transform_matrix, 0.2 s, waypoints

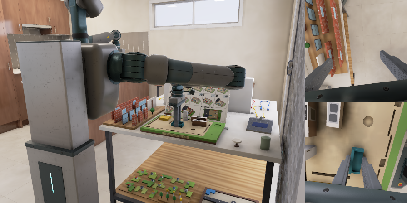R 476 -289 25, 0 0 -100, -100 6 0, 29. L 693 234 283, 0 0 -100, 0 100 0, 128. Base. Camera -719 -655 478, 89 39 -25, 39 -92 -2
right matrix: -0.063 -0.998 0.003 0.476 -0.998 0.063 0.002 -0.289 -0.002 -0.003 -1.000 0.025; gripper: 0.029
left matrix: -1.000 -0.001 -0.002 0.693 -0.001 1.000 0.001 0.234 0.002 0.001 -1.000 0.283; gripper: 0.128
base: 0.000 0.000 0.000

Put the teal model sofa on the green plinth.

right matrix: -0.064 -0.998 0.000 0.476 -0.998 0.064 -0.002 -0.290 0.002 0.000 -1.000 0.024; gripper: 0.019
left matrix: -1.000 -0.001 -0.001 0.693 -0.001 1.000 0.001 0.234 0.001 0.001 -1.000 0.283
